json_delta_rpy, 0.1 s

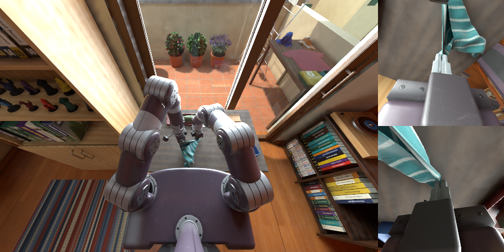R 458 -62 14, -6 -3 -100, 90 44 -7, 3. L 383 61 127, 1 0 -100, -91 -41 0, 2. Base. Head 0 57. Camera 12 0 895, 54 0 -84, 0 -100 0

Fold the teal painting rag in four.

{"right": {"position": {"x": -0.4, "y": 0.0, "z": -0.1}, "rotation": {"roll": 0.2, "pitch": 0.2, "yaw": 0.0}, "grip": 0.00}, "left": {"grip": 0.03}}
